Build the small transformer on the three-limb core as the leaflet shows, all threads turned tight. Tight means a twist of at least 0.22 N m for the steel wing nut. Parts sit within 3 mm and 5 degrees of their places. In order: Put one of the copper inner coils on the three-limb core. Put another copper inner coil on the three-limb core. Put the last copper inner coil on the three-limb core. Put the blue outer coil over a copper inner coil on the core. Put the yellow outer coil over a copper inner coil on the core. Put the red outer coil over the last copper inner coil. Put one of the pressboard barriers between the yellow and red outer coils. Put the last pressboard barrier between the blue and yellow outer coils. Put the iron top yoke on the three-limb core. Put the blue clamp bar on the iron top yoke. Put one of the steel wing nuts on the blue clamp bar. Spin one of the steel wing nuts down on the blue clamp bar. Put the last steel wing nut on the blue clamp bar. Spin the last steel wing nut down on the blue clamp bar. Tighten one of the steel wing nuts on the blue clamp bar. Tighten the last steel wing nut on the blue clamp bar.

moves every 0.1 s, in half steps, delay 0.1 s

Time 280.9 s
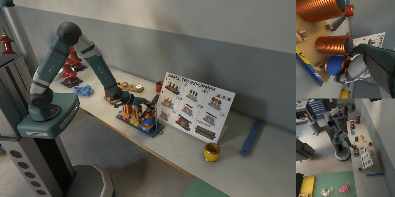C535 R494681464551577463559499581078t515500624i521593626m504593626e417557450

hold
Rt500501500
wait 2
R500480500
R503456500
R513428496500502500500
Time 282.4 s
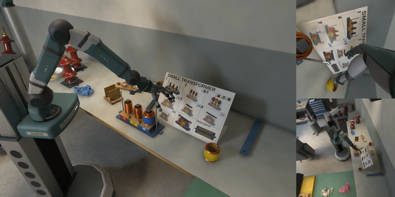C535 R521656452545578457569500573085t515497624i521597625m504597625e412554444

R594532442500512500500
R591538439500512500500
R588540436500512497500
R586540433500510497500
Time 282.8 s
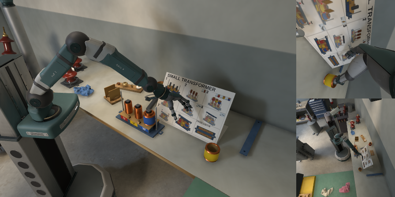C535 R543664438540579453575500566085t515497624i521597625m504597625e430569439

R584538432500510500500
R580538430500510500500
R576536432501510499500
R558530442500508497500
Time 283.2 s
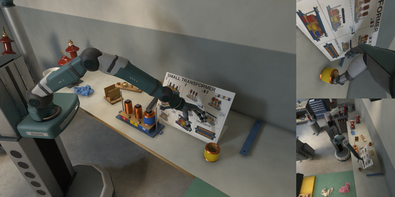C535 R559671424536579451580501559085t515497624i521597625m504597625e441585434

R541520459499506499500
R521510478
R507504493
hold
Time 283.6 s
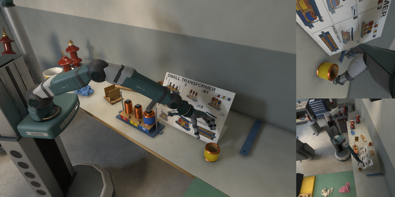C535 R565674418535579450582501557085t515497624i521597625m504597625e445592432

hold
hold
R504510493
R510524485500502500500
R518544472500504500500
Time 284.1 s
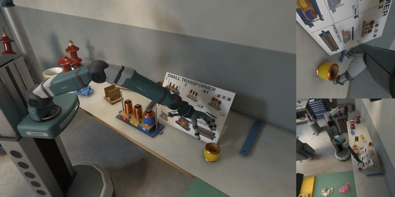C535 R565675418535579449582500557085t515497624i521597625m504597625e445593432

R524558464500506500500
R525562460500506500500
R524556464
R518542472499504499500
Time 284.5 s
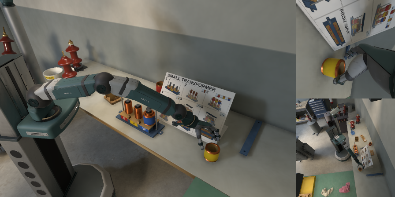C535 R570688409533579448584501554085t515497624i521597625m504597625e450610428

R510528482
R505514490
hold
hold
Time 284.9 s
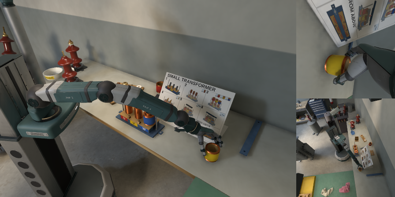C535 R572692407533579448585500553085t515497624i521597625m504597625e450615427

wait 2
Rt500505500i500495500m500495500
hold
Rt500505500
Rt500505500i500495500m500495500
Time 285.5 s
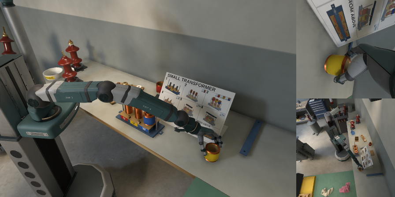C535 R572692407533579448585500553077t515501624i521592625m504593625e450615427

Rt500505500i500495500m500495500
Rt500505500i500495500m500495500
Rt500505500i500495500m500495500
Rt499500500i500495500m500495500
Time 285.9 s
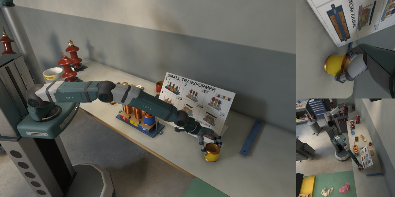C535 R572692407533579448585500553066t515505624i521586625m504586626e450615427

Rt500503500i500498500m500499500
Rt500510500i500495500m500498499
Rt501519499i500491500m500496499
Rt501521499i500489500m500494499
Ri500487499m500493499
Rt501520498m500492499
hold
Ri499487499
hold
R500496500
R500480500
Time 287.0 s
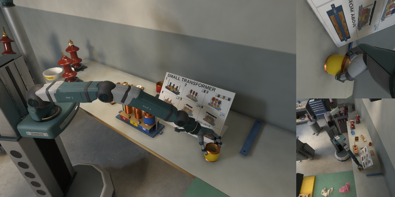C535 R572692407533579448585500553063t515508624i521586625m504586625e450615427

R497462503
R485440522501498499500
R467430547500494500500
R451430568500492500500
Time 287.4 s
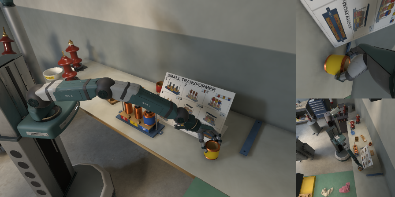C535 R570684410533579448584500554063t517508624i521586625m504586625e448603429

R441438574500490500500
R437444576500490500500
R435444574500490500500
R432442574500490500500t498520498m500493499
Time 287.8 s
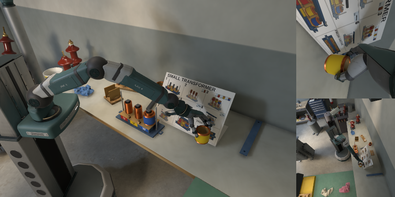C535 R558672425537578451580500560063t517508624i521586625m504586625e440582435

R431442573500488503500
R428442570500488503500
R428442567501490501500
R424440565500490500500
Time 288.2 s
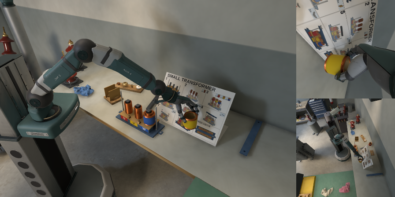C535 R546662438541579453575500566063t517508624i521586625m504586625e431570439

R424440563500488500500
R422440560499488501500
R420440558501488501500
R418440555501488501500
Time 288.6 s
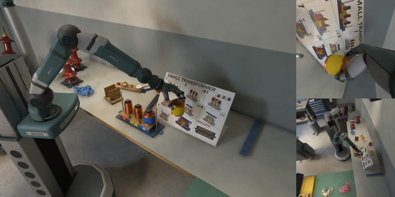C535 R531651451545578457570500572063t516508624i521586625m504586625e417557443

R416442551501488501500
R412448549500488500500
R408460548500488500500t497520498
R402480548499486501500
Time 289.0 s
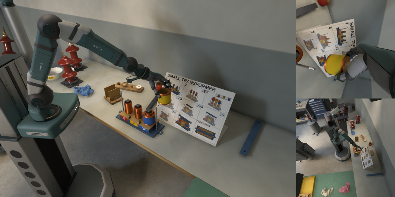C535 R511639463549578461563500578063t516508624i521586625m504586625e396546444

R401502546500486503500
R402526542500486503500
R407546538500486500500
R411558531500488500500
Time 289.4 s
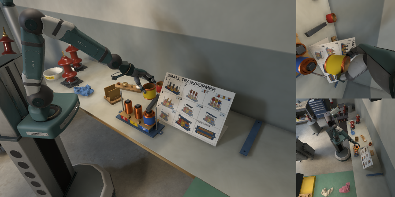C535 R494640471552578465555500583063t515508624i521586625m504586625e386543443

R421562524501488501500
R449556515
R474548508
R493526504
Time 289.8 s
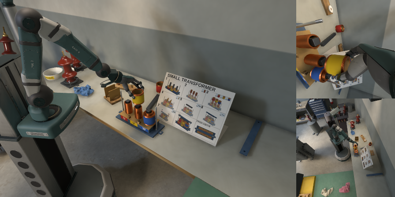C535 R478652476554578470549500587063t515508624i521586625m504586625e384542445

R499508501
hold
hold
hold
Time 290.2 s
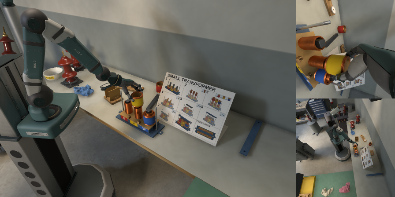C535 R478656477554579470549500587063t515508624i521586625m504586625e387543446

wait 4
R499496499
Rt500520498
hold
hold
R500506497
